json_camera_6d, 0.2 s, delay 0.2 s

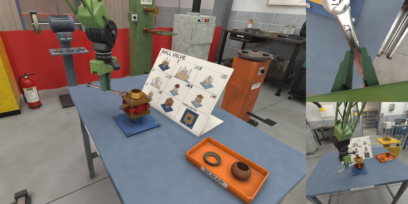R -205 -51 779, -6 88 46, -45 39 -81, 17. Base. Camera 466, 5 -88 -48
{"arm": {"position": [-0.205, -0.051, 0.779], "rotation": [0.894, 0.251, -0.372, -0.445, 0.392, -0.805], "gripper": 0.017}, "base": [0.000, 0.000, 0.000]}

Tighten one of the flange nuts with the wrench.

{"arm": {"position": [-0.185, -0.063, 0.805], "rotation": [0.695, 0.370, -0.616, -0.717, 0.305, -0.626], "gripper": 0.000}, "base": [0.000, 0.000, 0.000]}
